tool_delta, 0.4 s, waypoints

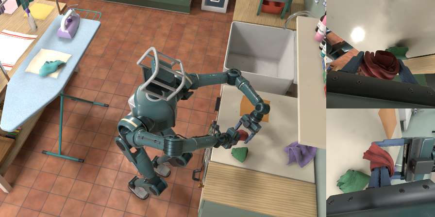R 433 1504 973, 72 52 46, 34 -84 42, 3. L 448 1524 991, -44 85 -29, 55 0 -83, 82. Base. Camera 2458, 0 79 61, 100 0 0

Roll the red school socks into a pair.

R500500500500500501497 L500500502500500500460 B500500500
